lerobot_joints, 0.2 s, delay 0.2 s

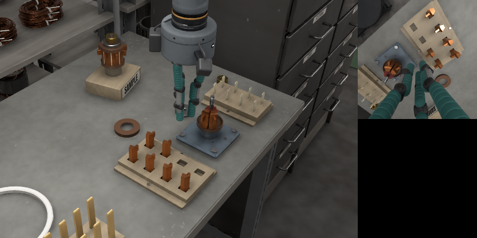R joints -30 15 37 89 -17 63 -2, 591 186 117, 0 0 -100, 0 100 0, 16. Torso joints 735. Camera 247 849 689, 37 -69 -62, -86 -50 4
{"j1.pos": -30.4, "j2.pos": 15.3, "j3.pos": 37.0, "j4.pos": 89.1, "j5.pos": -17.3, "j6.pos": 63.3, "j7.pos": -2.2, "grip.pos": 12, "t1.pos": 734.9}

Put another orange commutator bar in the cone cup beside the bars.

{"j1.pos": -36.7, "j2.pos": 22.3, "j3.pos": 42.6, "j4.pos": 83.9, "j5.pos": -16.9, "j6.pos": 62.6, "j7.pos": 43.8, "grip.pos": 12, "t1.pos": 734.9}
